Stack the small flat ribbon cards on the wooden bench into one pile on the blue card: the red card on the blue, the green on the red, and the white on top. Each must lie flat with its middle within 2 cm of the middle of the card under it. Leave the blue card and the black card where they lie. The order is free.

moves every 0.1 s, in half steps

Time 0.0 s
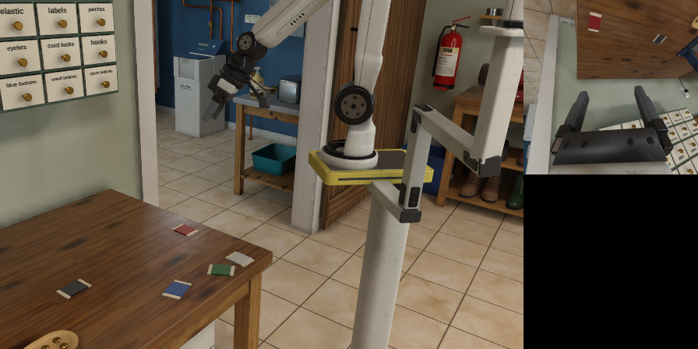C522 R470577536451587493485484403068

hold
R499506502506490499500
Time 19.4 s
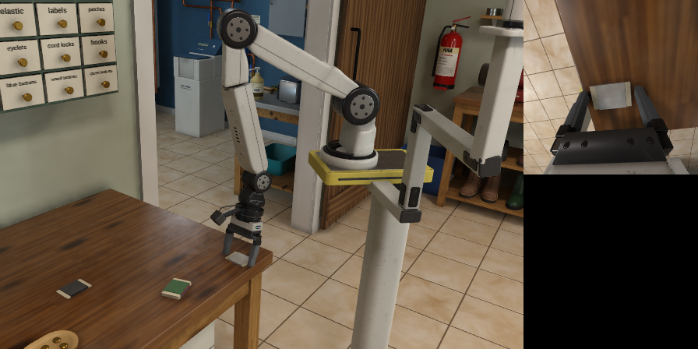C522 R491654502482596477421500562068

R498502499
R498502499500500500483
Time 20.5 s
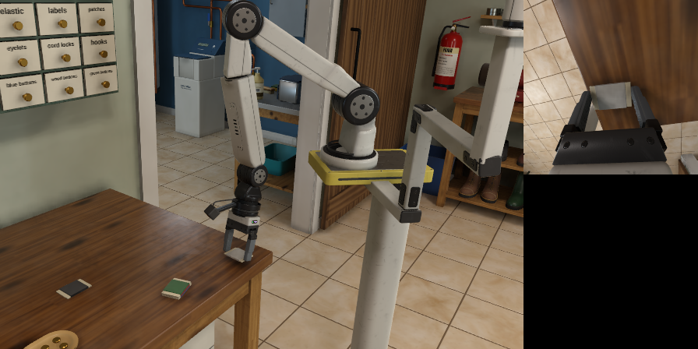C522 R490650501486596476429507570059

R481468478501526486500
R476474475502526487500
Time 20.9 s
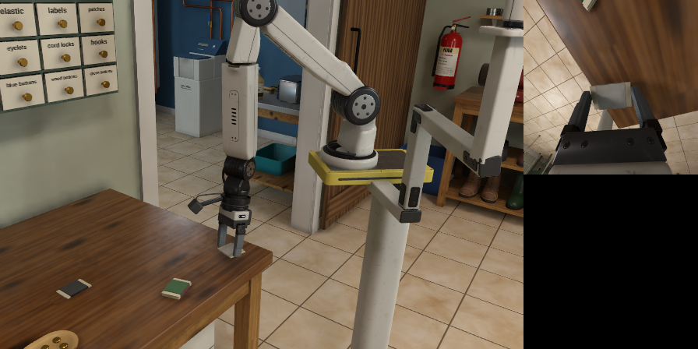C522 R485645495491598481445511583059

R467486468508532496500
R465490466510534497500
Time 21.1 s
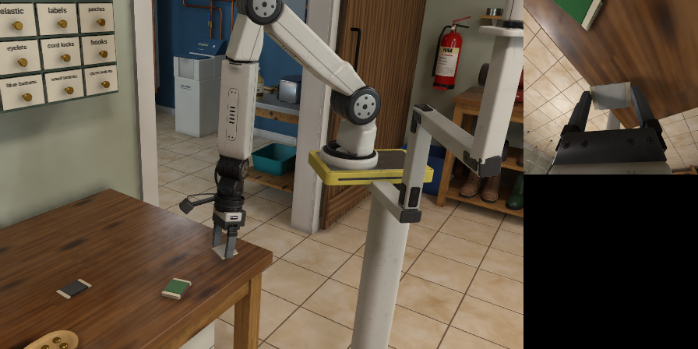C522 R481643492490598486455509589059

R462492464510536500500
R460494463509538502500
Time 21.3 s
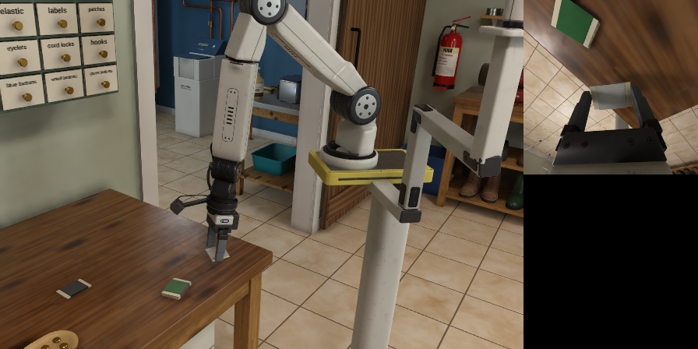C522 R477643488488599491468505594059

R459498462509540504500
R460500463508538506500
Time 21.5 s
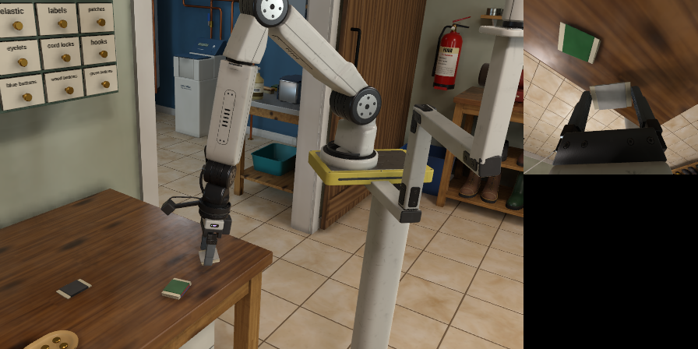C522 R473643484486599496482501598059

R465500466504534508500
R467502470503534510500
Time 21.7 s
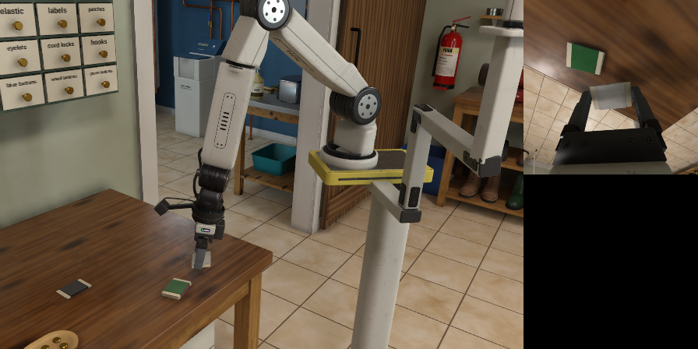C522 R469643481482598500494499600059

R464506468502536511500
R462508464502538514500
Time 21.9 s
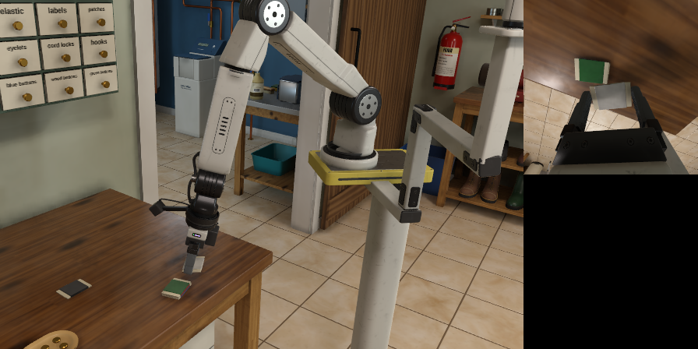C522 R465644477478598503508499600059

R465510466501538516500
R468510469498534516500
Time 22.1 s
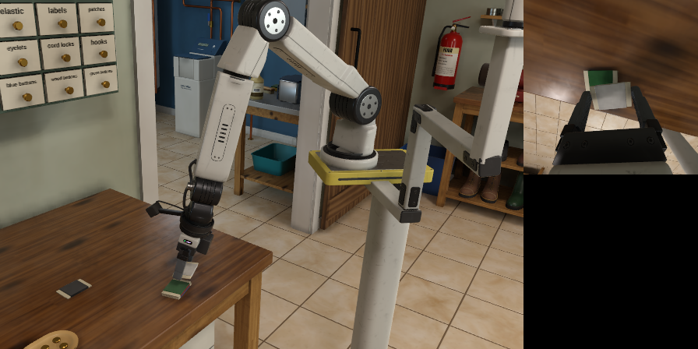C522 R462645474473596507521499598059

R475512476497524510500
R484512485498512506500
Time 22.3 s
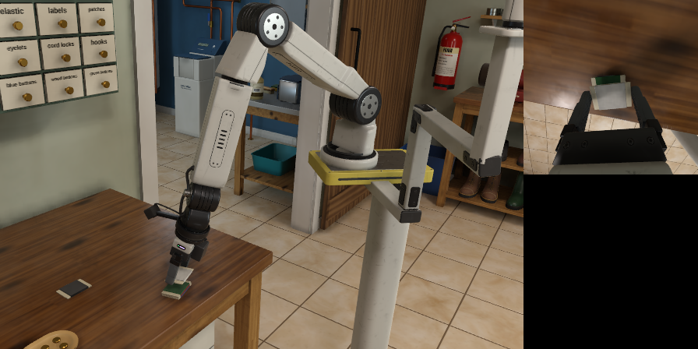C522 R459646471471595508528501596059

R492508494
hold
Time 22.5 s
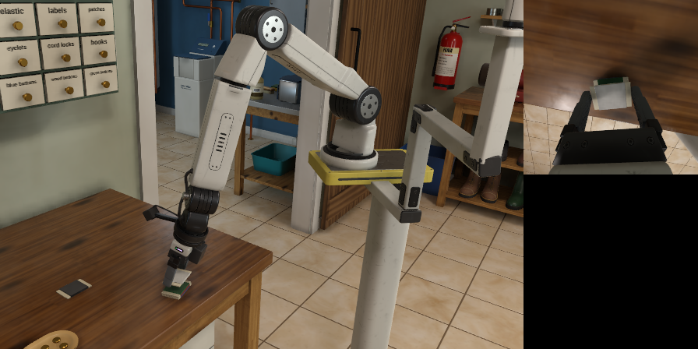C522 R458647471470595508529501596059

hold
R497516500
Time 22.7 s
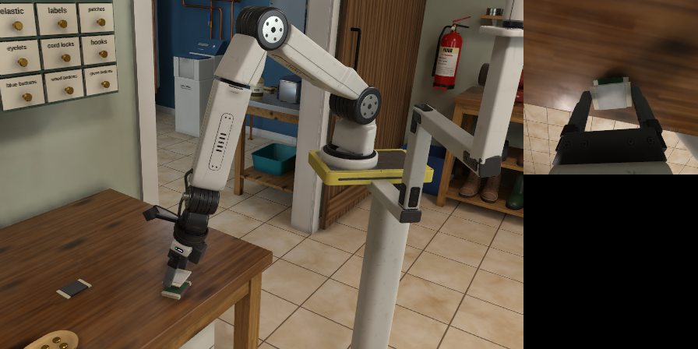C522 R458647471470595508529501596059

R493532500501500498500
R494528498
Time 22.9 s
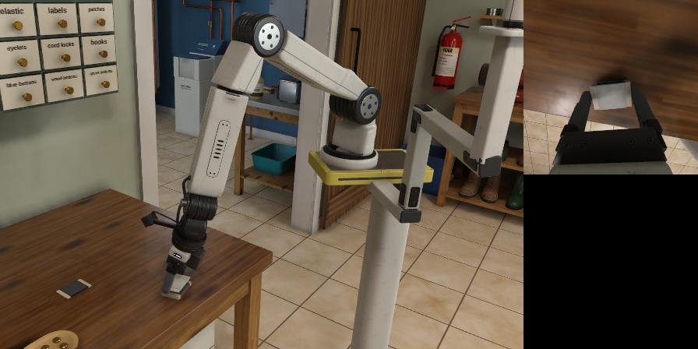C522 R458651471471595509529500596059

R498516499501500498500
hold
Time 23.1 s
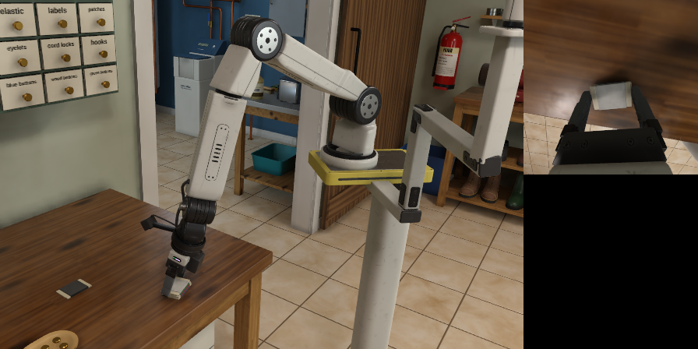C522 R458652471471595509529500596059

R500502500
hold
hold
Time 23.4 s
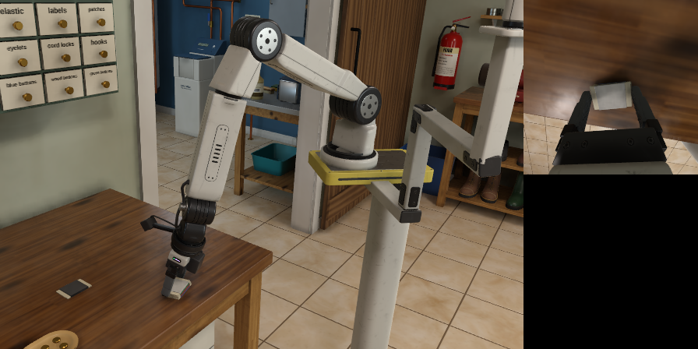C522 R458652471471595509529500596059

R500500500500500500510
hold
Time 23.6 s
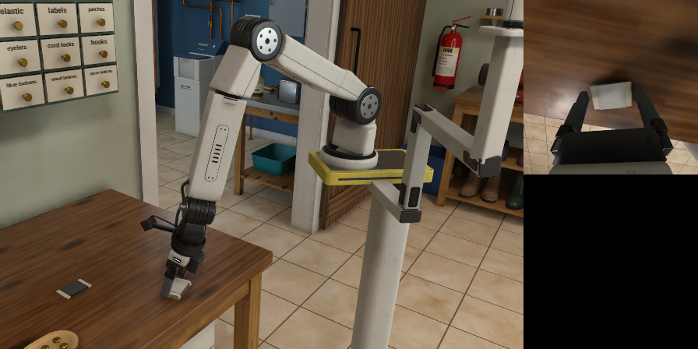C522 R458652471471595509529500596068

hold
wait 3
R500484500
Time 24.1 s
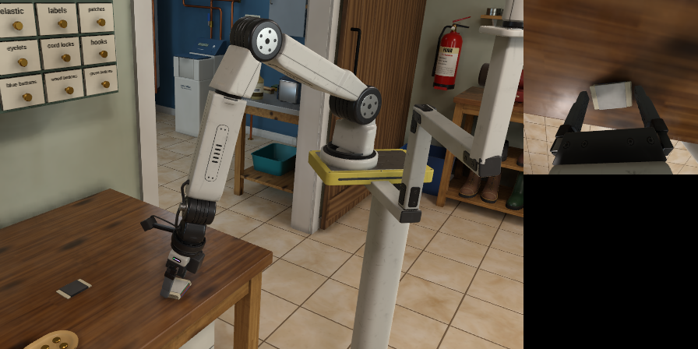C522 R458652471471595509529500596068

R500464500499500502500
R504448498498500503500
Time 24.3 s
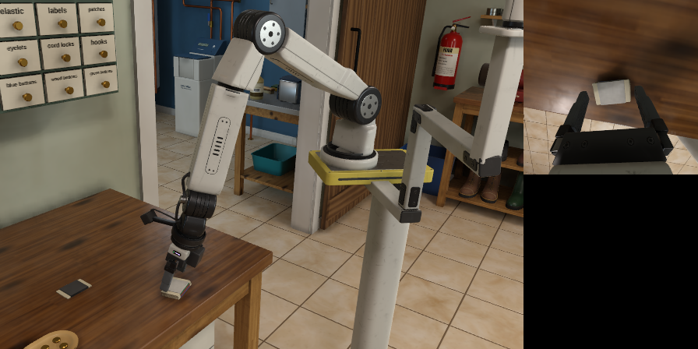C522 R458647470470595508529501596068

R510438497499500504500
R514428495498500506500
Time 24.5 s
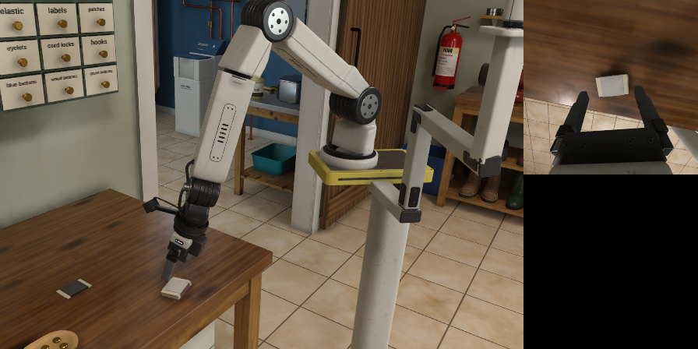C522 R459640470468595508529502596068

R516426495497498508500
R516438495497498508500
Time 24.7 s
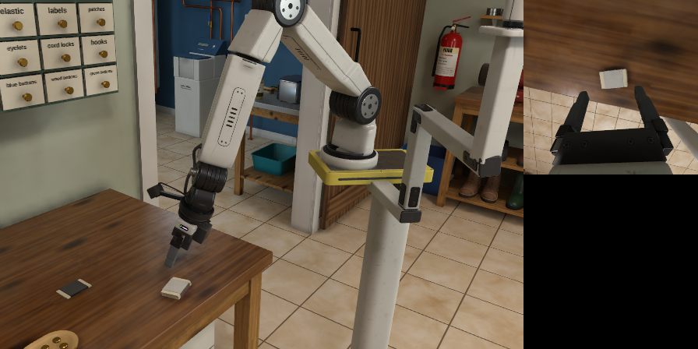C522 R461632469466594506528504596068

R514456495497498508500
R508478496
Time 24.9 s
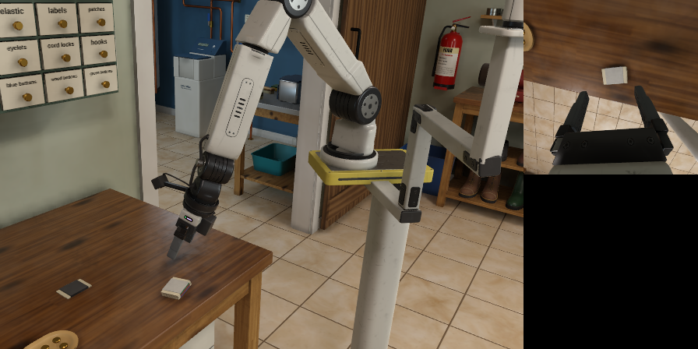C522 R462628469463593505527506596068

hold
R500500500
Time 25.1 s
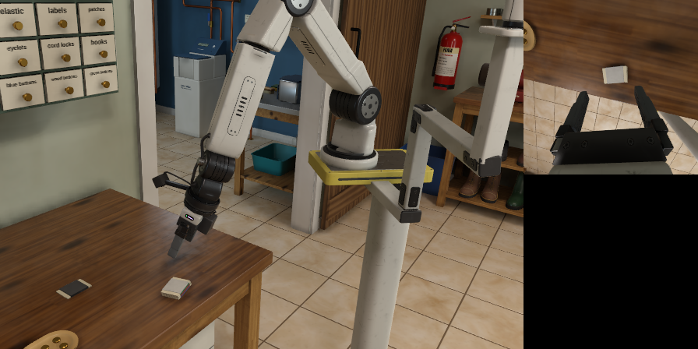C522 R462628469463593505527506596068

hold
hold
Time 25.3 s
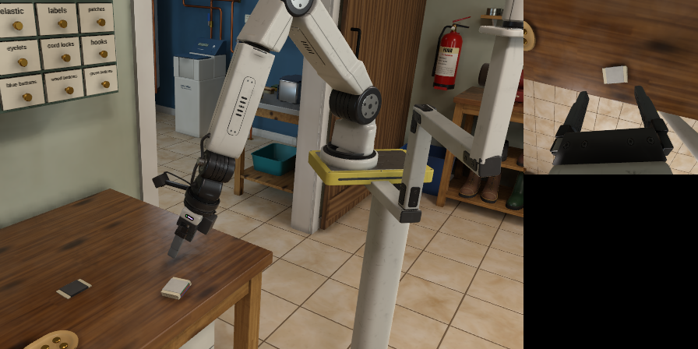C522 R462628469463593505527506596068

hold
hold
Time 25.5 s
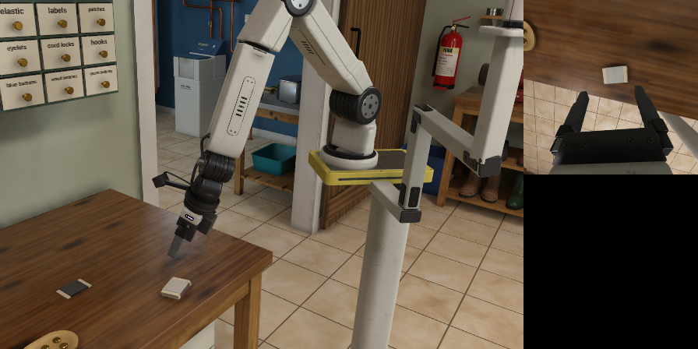C522 R462628469463593505527506596068

hold
hold
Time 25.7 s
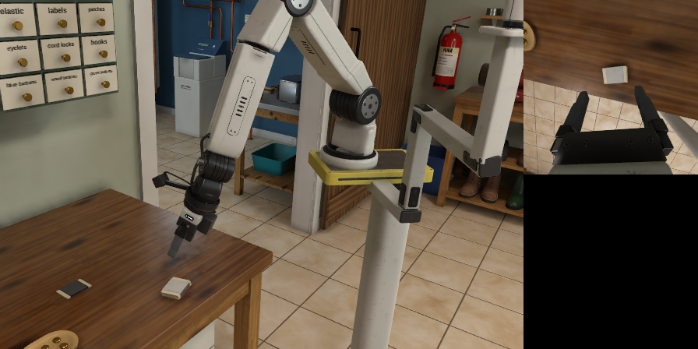C522 R462628469463593505527506596068

done
